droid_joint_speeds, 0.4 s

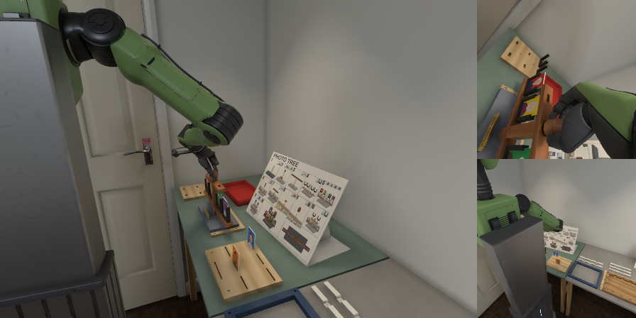R joints -28 49 115 -63 41, 339 -444 205, -11 -38 -92, 96 -28 0, 21, tips 14 29 124, 24 65 125, 6 66 125, -10 41 57. Torso joints 913. Base. Camera -659 -306 558, 93 -23 -28, -25 -97 -3

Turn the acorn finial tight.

[0.39, -0.25, -0.11, -0.80, 0.81, 0.93, 0.000, 0.000, 0.000, 0.000, 0.000, 0.000, 0.000, 0.000, 0.000, 0.000, 0.000, 0.000, 0.000, 0.000, 0.000, 0.000]
